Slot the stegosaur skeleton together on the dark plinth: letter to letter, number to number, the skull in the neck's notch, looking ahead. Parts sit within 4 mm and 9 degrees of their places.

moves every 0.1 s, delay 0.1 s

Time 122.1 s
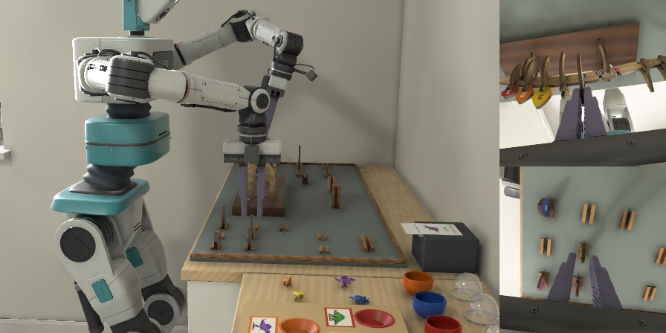C512 R501599588500600500600500493024e442517544 L508566672473596503493501400006e495487738

R500511500 L500512500
R500507500 L500514500
R500504500 L499514500
R501502500 L499510500
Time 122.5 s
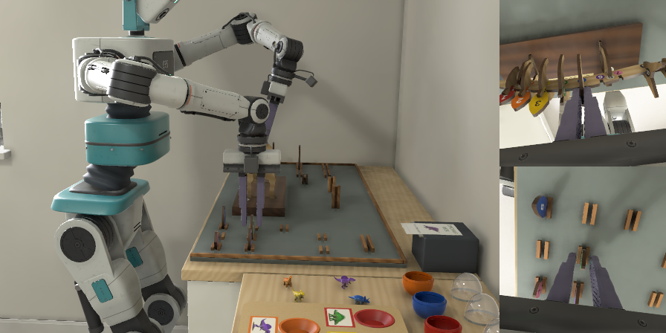C512 R501604588500600500600500493024e442519544 L508570672473596503494501400006e496489738

hold
L500502500
L500500500
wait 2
R500499500500500501476 L500500500500500500519
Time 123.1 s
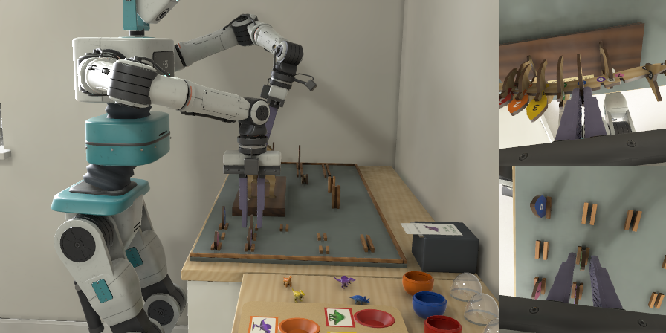C512 R501605588500600500600500493024e443519544 L508572672473596503494501400006e497490738

hold
R500500500500500500500
hold
hold
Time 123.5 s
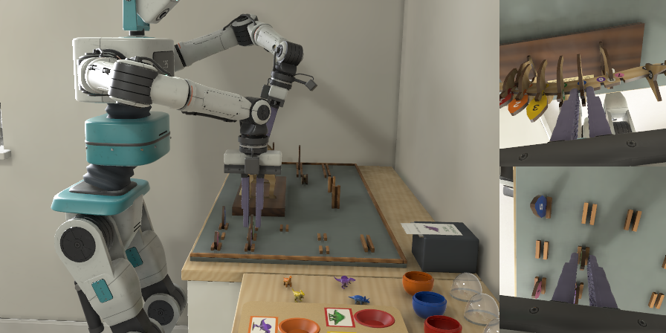C512 R501605588500600500600500493005e443519545 L508572672473596503494501400024e497490738

hold
R500497500 L500497500
R500491500 L500491500
R500481502 L500482500
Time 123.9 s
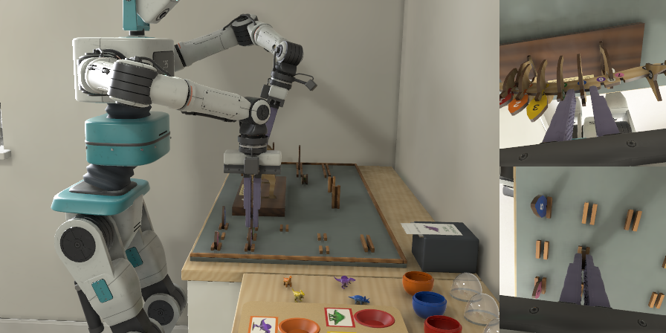C512 R501604588500600500600500493005e443519544 L508572672473596503494501400025e497490738

R500473505 L500474500
R501465513e505486503 L500473502
R502460523e513482508 L500477504499501500500
R503460532 L501482512499504500500
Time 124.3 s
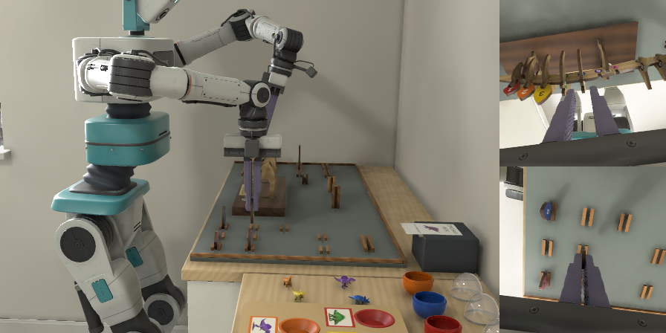C512 R501593591500600500600500493005e443515545 L508562673473596503494501400025e495486738

R503463538 L503488524499507499500
R503467542 L504493535499511498500
R504470545 L504497546498515498500
R504473546 L505500551498517498500
